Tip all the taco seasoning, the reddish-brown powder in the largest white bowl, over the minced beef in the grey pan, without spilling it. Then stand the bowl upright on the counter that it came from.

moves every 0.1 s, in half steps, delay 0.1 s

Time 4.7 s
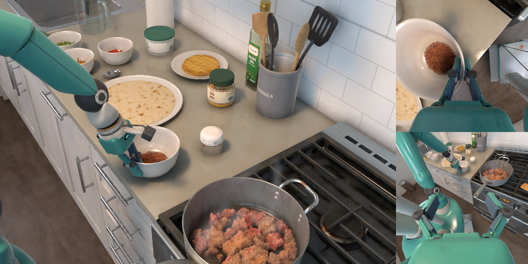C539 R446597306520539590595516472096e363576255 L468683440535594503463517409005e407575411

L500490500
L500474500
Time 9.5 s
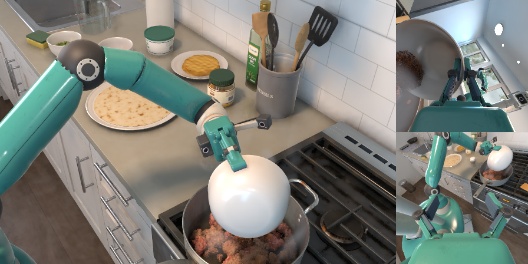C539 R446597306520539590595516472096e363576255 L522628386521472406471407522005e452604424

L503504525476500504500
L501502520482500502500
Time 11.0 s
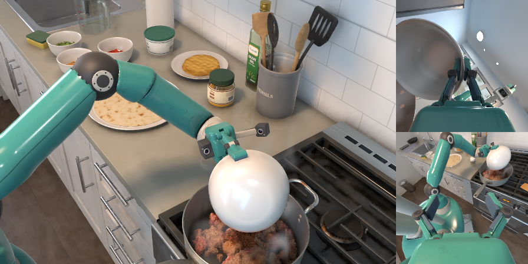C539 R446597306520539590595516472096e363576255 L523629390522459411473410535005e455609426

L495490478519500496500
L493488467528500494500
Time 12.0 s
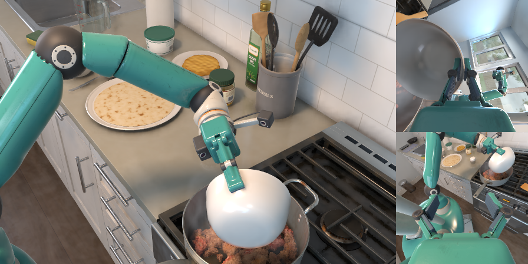C539 R446597306520539590595516472096e363576255 L520628370521514403464409480005e442589415

L491494459537500495500
L492492461535500494500
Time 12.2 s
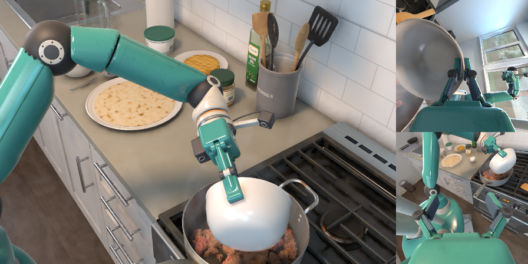C539 R446597306520539590595516472096e363576255 L519628365521527406463414466005e439586412

L492492464536498492500
L489494474536498492500
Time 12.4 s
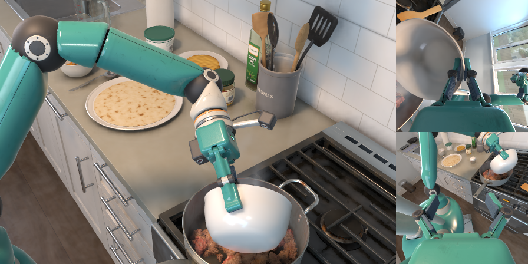C539 R447597306520539590595516472096e363576255 L518628360523543412461422452005e436583409

L480496487538498493500
L470500509537498495500
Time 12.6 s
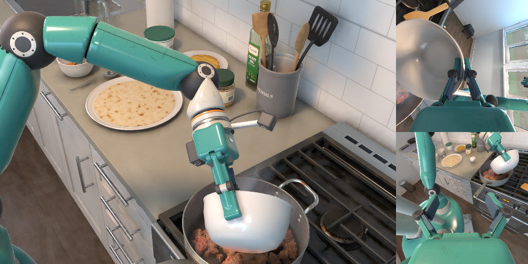C539 R447597306520539590595516472096e363576255 L516628358524554420460430441005e432580407

L463504531535498494500
L455508554535498494500
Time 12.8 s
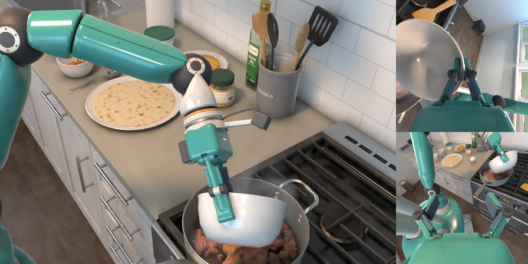C539 R446597306520539590595516472096e363576255 L512629361526564428459440431005e426578407

L447512571537498495500
L444514583537498495500
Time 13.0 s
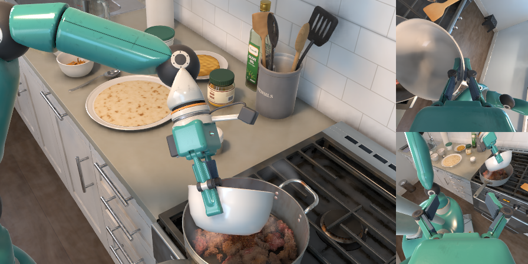C539 R447597306520539590595516472096e363576255 L508630366528571435459448425005e419576408

L445514588534498496500
L445514593533498497500
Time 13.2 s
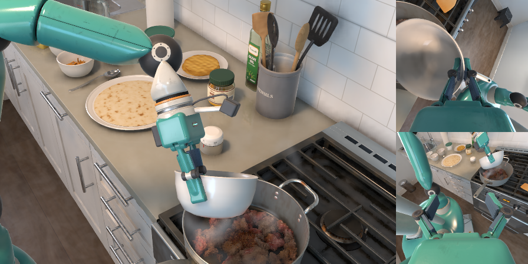C539 R446597306520539590595516472096e363576255 L502632376530578445459459419005e412575409

L446516594531498496500
L448518595530498498500
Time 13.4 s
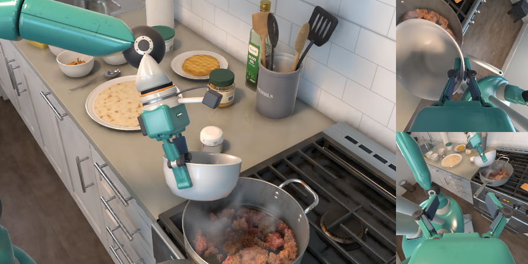C539 R446597306520539590595516472096e363576255 L494634388532585458459472413005e405574409

L448520595530498498500
L451524594528498497500
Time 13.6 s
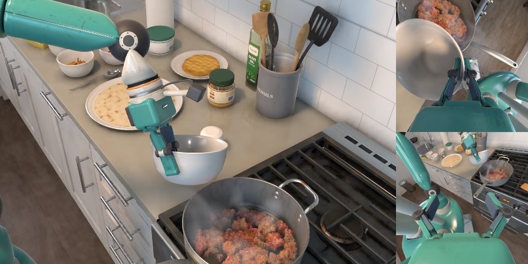C539 R446597306520539590595516472096e363576255 L490636396533588465460479411005e399574408

L452528593527498498500
L452534593526498500500
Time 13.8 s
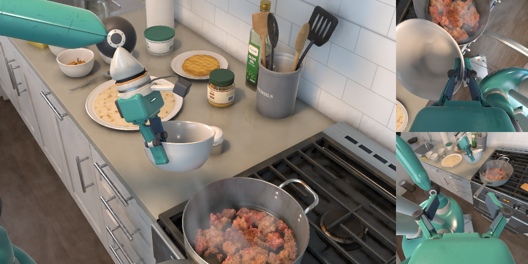C539 R446597306520539590595516472096e363576255 L483640409534591476460491409005e395573406

L455538592524498499500
L457544589524498499500
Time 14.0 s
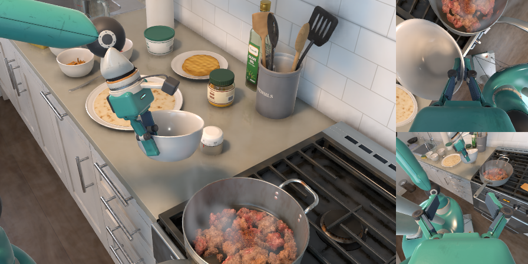C539 R446597306520539590595516472096e363576255 L479644416534592483461497408005e393573404

L459550585523498498500
L462562578520498499500
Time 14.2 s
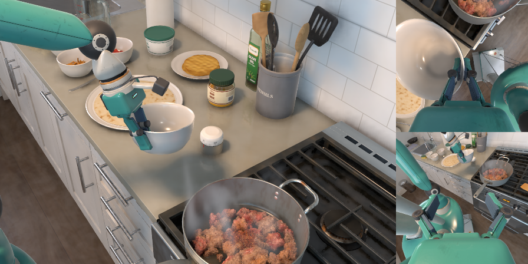C539 R446597306520539590595516472096e363576255 L474651428536593492462507408005e393572402

L466572568517498499500
L476584551513498501500
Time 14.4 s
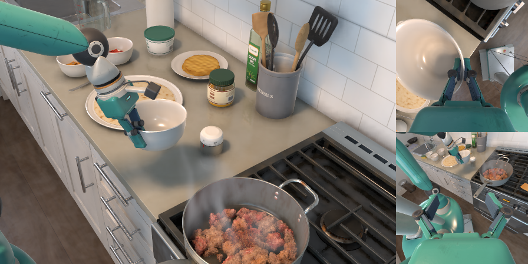C539 R446597306520539590595516472096e363576255 L471656434536593497462512408005e395572402

L484592532509498501500
L491584513507500500500
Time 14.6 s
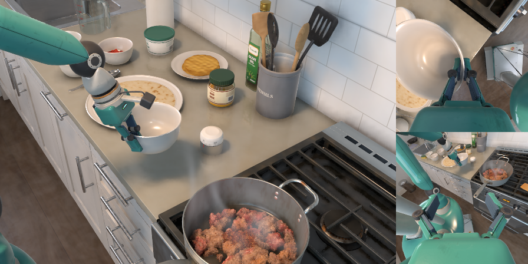C539 R446597306520539590595516472096e363576255 L468669439536593501463515409005e400573405

L497566505
L497548501
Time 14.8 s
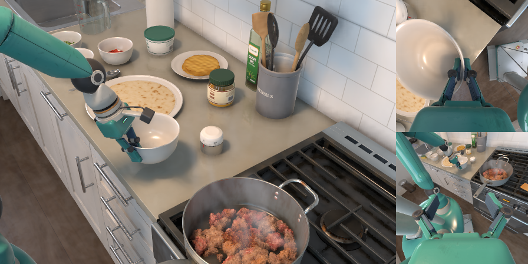C539 R446597306520539590595516472096e363576255 L468675440536593503462517409005e404574408

L497534501
L499520502
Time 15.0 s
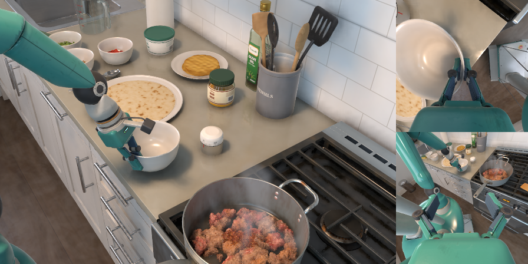C539 R446597306520539590595516472096e363576255 L468680440536593503462517409005e406575410

L500510500
L498502499500500500500
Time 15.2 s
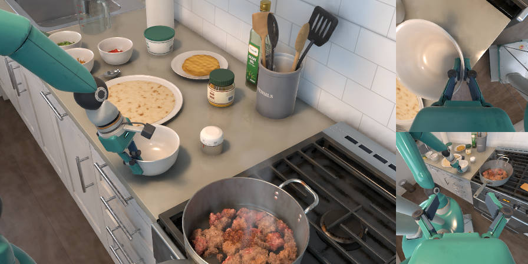C539 R446597306520539590595516472096e363576255 L468683440536593503462517409005e407575411

hold
hold
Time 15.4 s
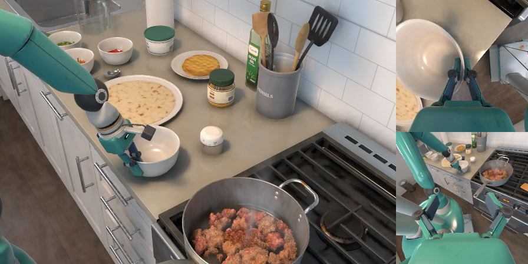C539 R446597306520539590595516472096e363576255 L468683440535593503462517409005e407575411

hold
L500498500500500500528
hold
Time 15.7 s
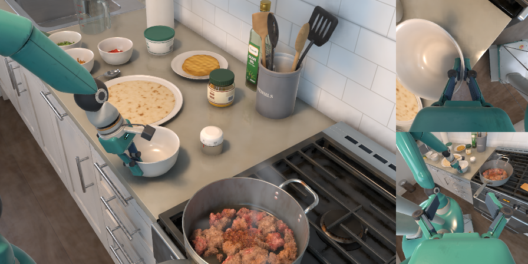C539 R446597306520539590595516472096e363576255 L468683440535594503462517409005e407575411

hold
hold
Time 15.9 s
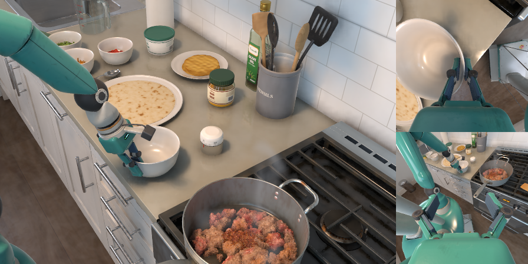C539 R446597306520539590595516472096e363576255 L468683440535593503462517409019e407575411

hold
hold
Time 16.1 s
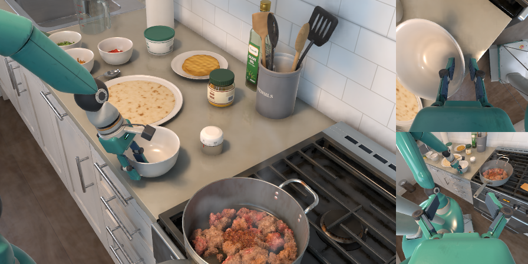C539 R446597306520539590595516472096e363576255 L468683440535593503462517409034e407575411

L496488500500500500519
L489470498
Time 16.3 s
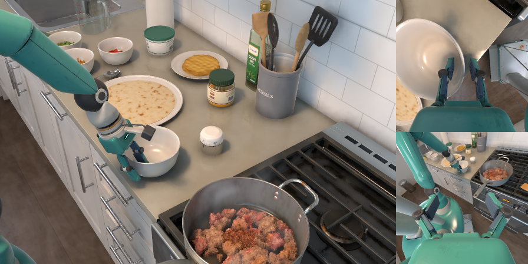C539 R446597306520539590595516472096e363576255 L468682440535593503462517409039e407575411

L482446498500500500528
L474424500
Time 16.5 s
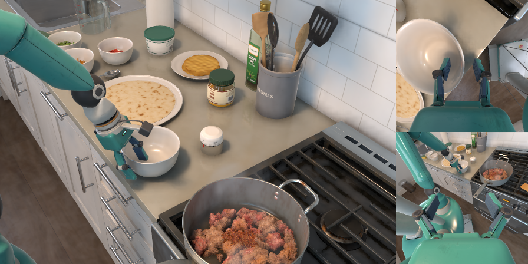C539 R446597306520539590595516472096e363576255 L466677440536593503462517409063e403573407

L468412498500500500518
L469410497
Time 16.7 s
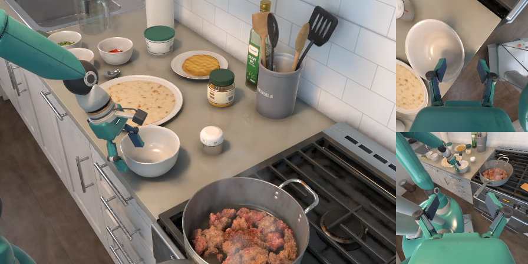C539 R446597306520539590595516472096e363576255 L461665439536593503462517409077e396572401

L475418498500500500524
L481432500
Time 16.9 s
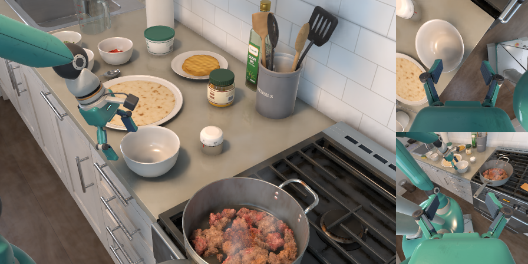C539 R446597306520539590595516472096e363576255 L459658439536593503463518409087e391571395

L487456499
L493482500
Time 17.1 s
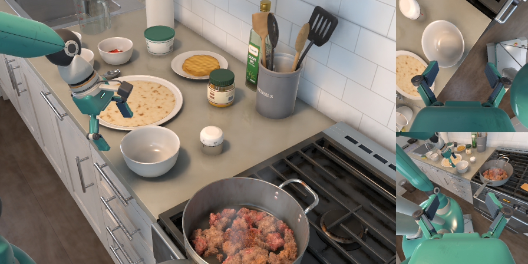C539 R446597306520539590595516472096e363576255 L458653439536593503462518409096e388571392

L499494502
hold
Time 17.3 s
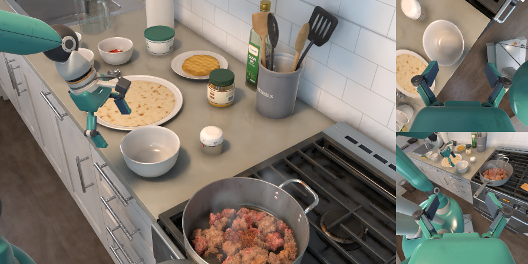C539 R446597306520539590595516472096e363576255 L458652439536593503462517409096e388571392

hold
hold
hold
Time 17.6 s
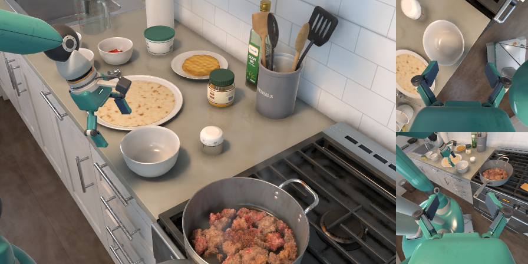C539 R446597306520539590595516472096e363576255 L458652439536593503462517409096e388571392

L502500501
hold
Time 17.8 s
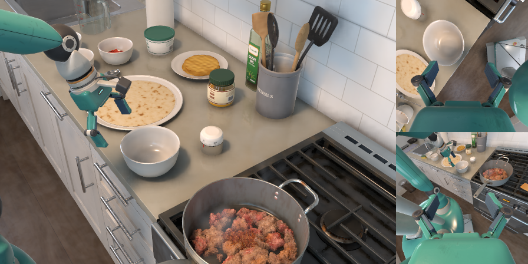C539 R446597306520539590595516472096e363576255 L458653439536593503462517409096e388571392

hold
L500498500
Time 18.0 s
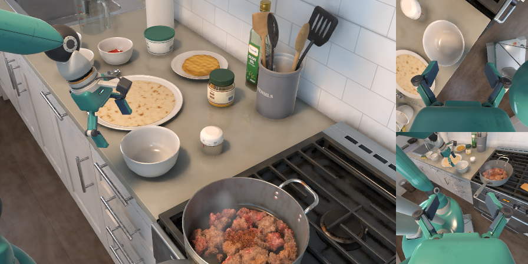C539 R446597306520539590595516472096e363576255 L458653439536593503462517409096e388571392

hold
hold
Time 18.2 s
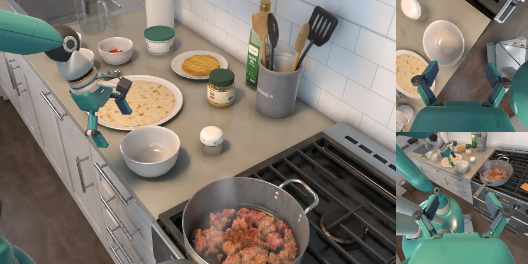C539 R446597306520539590595516472096e363576255 L458653439536593503462517409096e388571392

hold
hold
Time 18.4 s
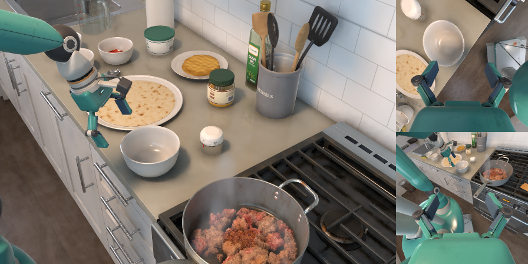C539 R446597306520539590595516472096e363576255 L458653439536593503462517409096e388571392

hold
hold
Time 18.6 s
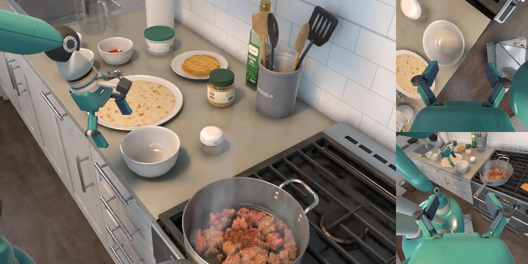C539 R446597306520539590595516472096e363576255 L458653439536593503462517409096e388571392

done
